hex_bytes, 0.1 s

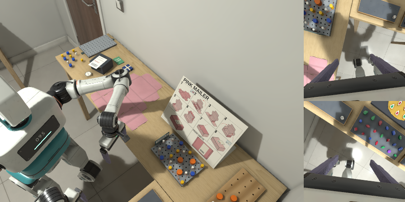R -325 1025 190, 0 100 0, -46 0 -89, 128. L -171 984 473, 0 100 0, -46 0 -89, 128. Base. Camera 1125, 0 79 62, 100 0 0

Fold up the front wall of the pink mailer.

8008008008008008000008008008008008008000008008008C0
